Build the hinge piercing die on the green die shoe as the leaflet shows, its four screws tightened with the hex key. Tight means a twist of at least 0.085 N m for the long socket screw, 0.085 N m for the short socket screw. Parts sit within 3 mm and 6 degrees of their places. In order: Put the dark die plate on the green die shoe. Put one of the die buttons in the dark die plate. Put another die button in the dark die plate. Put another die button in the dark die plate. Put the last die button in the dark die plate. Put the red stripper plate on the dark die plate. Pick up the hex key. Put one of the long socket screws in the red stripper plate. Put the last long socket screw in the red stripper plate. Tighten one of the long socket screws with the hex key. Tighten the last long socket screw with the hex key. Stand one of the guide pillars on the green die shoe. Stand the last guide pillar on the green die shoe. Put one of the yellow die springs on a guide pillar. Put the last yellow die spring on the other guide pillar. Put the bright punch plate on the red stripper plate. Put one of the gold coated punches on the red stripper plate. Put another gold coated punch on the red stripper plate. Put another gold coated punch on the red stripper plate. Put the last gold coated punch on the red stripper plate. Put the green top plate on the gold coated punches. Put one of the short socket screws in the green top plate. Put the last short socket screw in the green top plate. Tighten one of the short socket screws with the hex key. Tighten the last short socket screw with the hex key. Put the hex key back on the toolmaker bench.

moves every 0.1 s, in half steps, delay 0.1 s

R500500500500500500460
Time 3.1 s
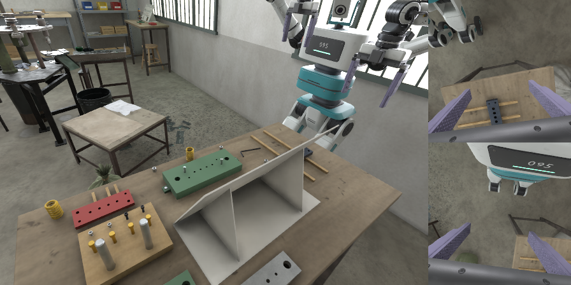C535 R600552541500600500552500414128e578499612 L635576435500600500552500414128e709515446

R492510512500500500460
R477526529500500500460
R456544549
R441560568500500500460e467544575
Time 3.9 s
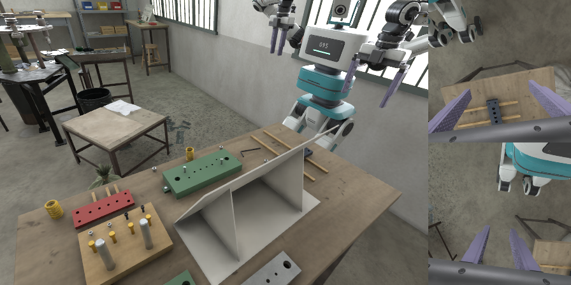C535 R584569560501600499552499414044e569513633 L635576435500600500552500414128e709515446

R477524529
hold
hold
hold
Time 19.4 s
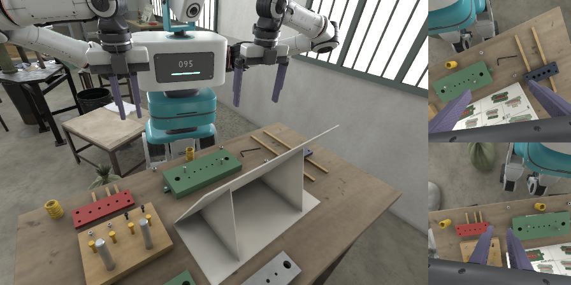C535 R445575385500600500595500531030e373519390 L535575414500600500595500531128e595530458

B501500565
B501500561
R502500500 B501500552
R500500500 B501500538
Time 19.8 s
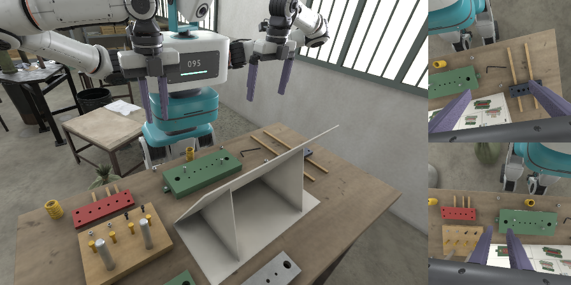C535 R465575382500600500586500550030e391519373 L547575430500600500586500550128e596531482

B501500522
hold
R498500498 L500500498
hold
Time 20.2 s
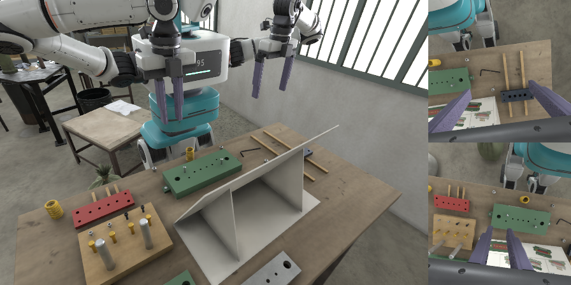C535 R473575382500600500582500557030e400518367 L551575437500600500582500557128e595531492

hold
L500500500
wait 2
B500500496
B500500482
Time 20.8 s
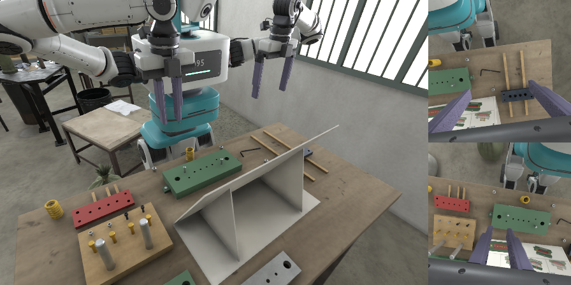C535 R472575382500600500582500557030e399519367 L550575436500600500582500557128e595531492

B500500466
R498500498 L498500498 B500500456
B500500458
B500500471
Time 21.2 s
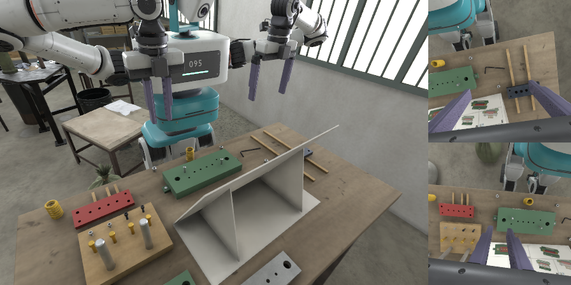C535 R464575382500600500587500549030e390519374 L547575429500600500587500549128e596531480

hold
R502500502 L502500502
hold
hold
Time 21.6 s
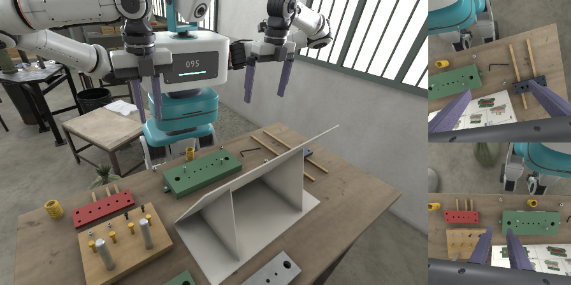C535 R459575382500600500590500545030e385519378 L544575425500600500589500545128e596530473

hold
L516518497500516500460
L534540496500534500460
L553562492500554500460
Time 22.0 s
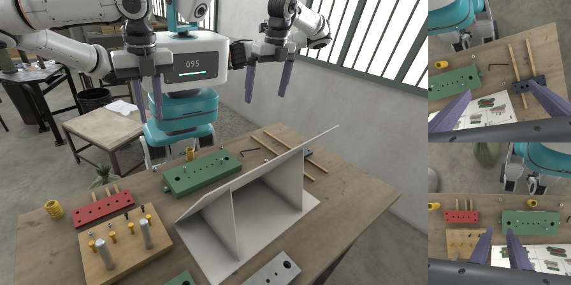C535 R459575382500600500589500545030e385519378 L545576425500600500591500541128e597532474

L567576490500570500500
L575586490500576498460
L577590490500580498476
L579590489500582498500e510544545
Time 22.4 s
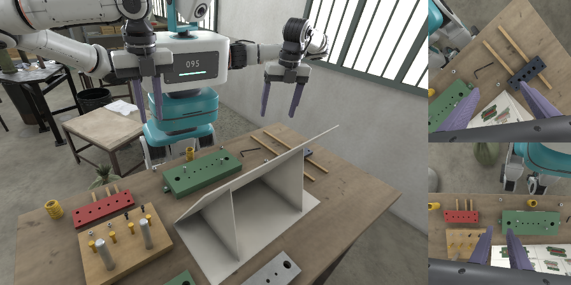C535 R459575382500600500589500545030e385519378 L559592423499600501600501493088e601545481

L579590489498580498500e506536544
L573586490498576498500e502528532
L565580490500572498500
L545564492500556498500
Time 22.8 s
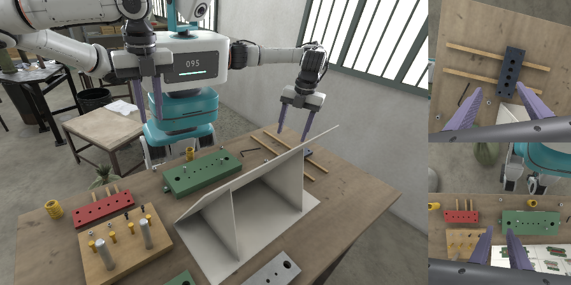C535 R459575382500600500589500545030e385519378 L576612421499600501579501438077e603553490

L524548496498538498500
L510526498498520498500
hold
hold
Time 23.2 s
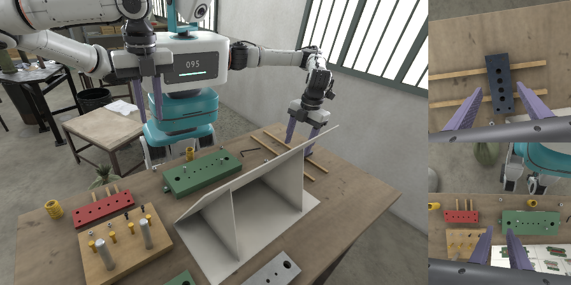C535 R459575382500600500589500545030e385519378 L582623420500600500556500417077e603557492

hold
hold
L500520498
L502540498
L502546498
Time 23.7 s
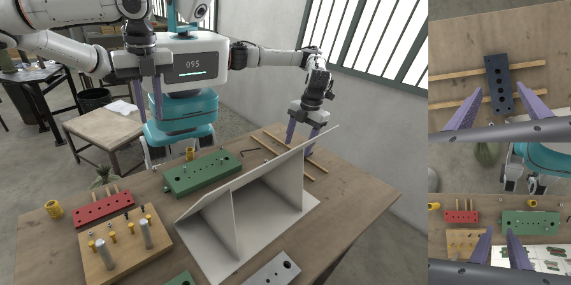C535 R459575382500600500589500545030e385519378 L582624420500600500556500417077e603557492

L500540500
L498522500
L500506500
hold
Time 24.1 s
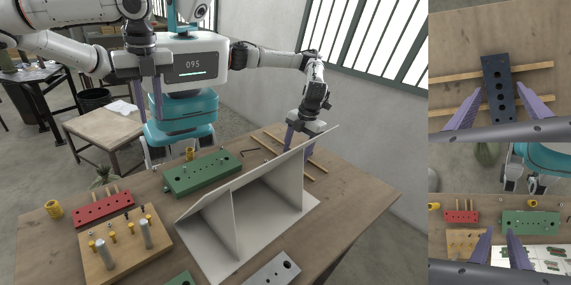C535 R459575382500600500589500545030e385519378 L583632419500600500556500417077e603560491

L500500500
L500500500500500500460
L500500500500500500460
L500500500500500500460
hold
L500500500500500500460
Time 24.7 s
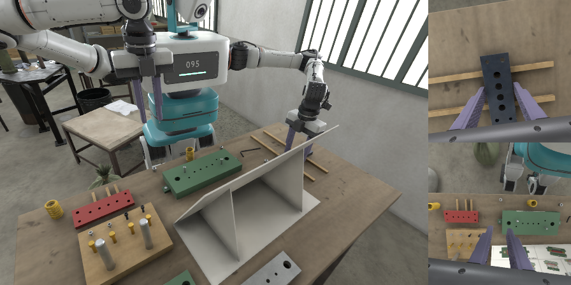C535 R459575382500600500589500545030e385519378 L583632419500600500556500417056e603560491

L500500500500500500490
R499502496500502500500 L500496500500500500490
R494510477500516498500 L496474499500500500490
R485518454497534496500 L488448500
R474528426497552494500 L463428499
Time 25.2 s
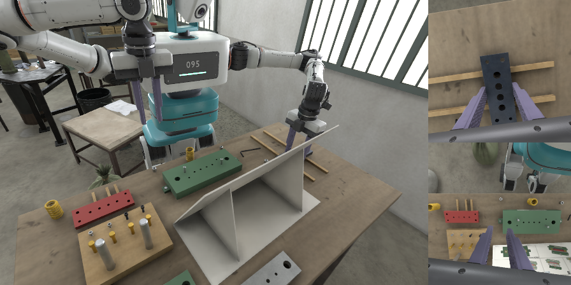C535 R459576380500600500592500540030e384520378 L582631420500600501556501417056e603559491

R468538404499568494500e464532503 L435420502
R466544392499576492500e466532504 L416434506
R463544389497578493500e472532503 L406452511
R463544389499578492500e478532500 L401468514
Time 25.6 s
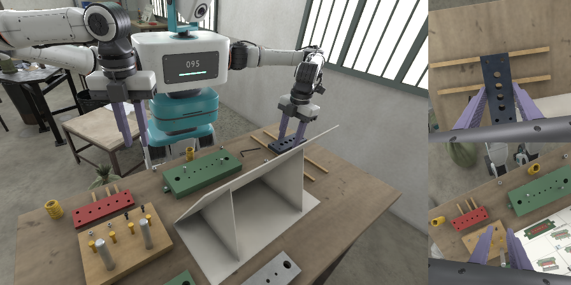C535 R453583361505600498600495493030e377527378 L570617420501600500556500417056e603555487

R465544389500578490500e486526499 L399472513
R465544389500578490500e493522495 L398478507e488480433
R465544387500578490500e501520492 L398482499e481480418
R465544387502578487500e508516488 L398482486e472478404
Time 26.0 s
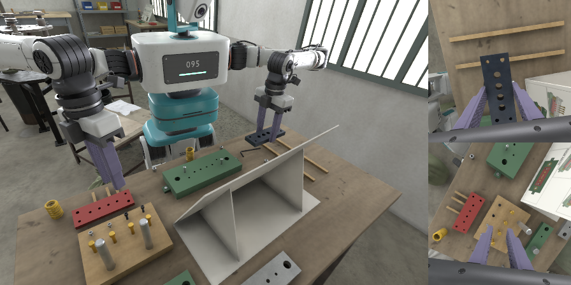C535 R445593336509599495578490439030e374533377 L548612423501600500556500417056e601552475

R465544389502578487500 L400482474e458480396
R465544389504578487500 L405480461e448478398
R467546388506578487500 L409482450e441480403
R470554392505578485500 L414486441e435482410
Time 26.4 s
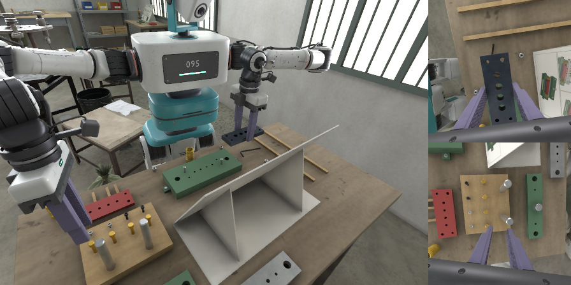C535 R437603312514599492530488405030e378536374 L527609418501600500556500417056e592548453

R471560398505576485500 L417488436e432488419
R475570409505574485500 L419492434e430494428
R482574424506568487500 L419502436e429500436
R489566451506554489500 L424520443e431506446
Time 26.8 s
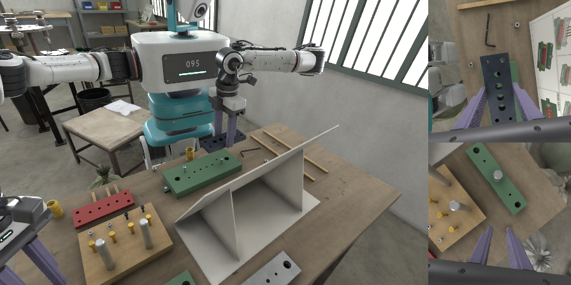C535 R431614292519598489479493403030e388543366 L511608406501600501556500417056e577545434

R498548476502536491500 L432536454e437516455
R503526493499518496500 L456544474e465524474
L481540487e486524488
L499522496e500514498
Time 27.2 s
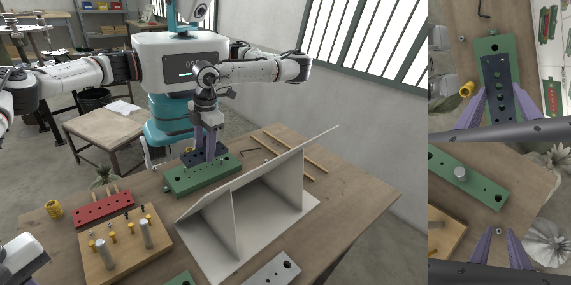C535 R429627283521597486446500416030e393549364 L495614395501600501556500417056e563549424

R502498500 L500504498e500502500
Le502496502
hold
hold
